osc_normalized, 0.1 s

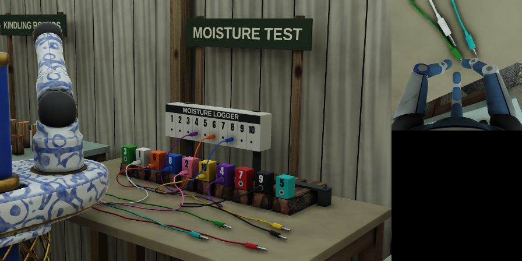R 359 408 844, 0 -1 -100, -43 90 -1, 23, tips 0 -19 146, 17 10 147, -17 10 146. Base. Camera -921 -1345 1364, 75 64 -18, 65 -76 1

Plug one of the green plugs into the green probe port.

[0.000, -0.026, -0.067, 0.000, 0.000, 0.000, 0.68, 0.000, 0.000, 0.000, 0.000, 0.000, 0.000, 0.000, 0.000, 0.000, 0.000, 0.000, 0.000]
